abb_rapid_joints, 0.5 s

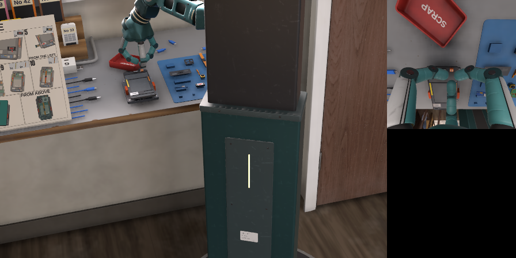R joints -62 18 77 20 -60 148, 272 428 49, 0 0 -100, -2 -100 0, 13, tips 0 -16 137, 13 7 136, -13 7 137. Torso joints 821. Base. Camera -1395 -237 979, 80 24 -55, 26 -96 -5
MoveAbsJ [-62.0,18.4,76.7,19.6,-59.8,148.5], vmax, fine, tool0;
g_MoveTo 13.3;
Set_thumb [0.0,-15.6,137.3];
Set_index [12.7,7.3,136.2];
Set_middle [-12.7,7.3,136.6];
Set_torso [821.4];
Set_base [0.0,0.0,0.0];

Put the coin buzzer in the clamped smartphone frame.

MoveAbsJ [-60.6,15.3,81.5,22.3,-63.1,144.1], vmax, fine, tool0;
Set_thumb [0.0,-14.6,136.3];
Set_index [13.6,7.3,136.2];
Set_middle [-12.8,7.8,136.6];
Set_base [-0.1,0.0,0.0];
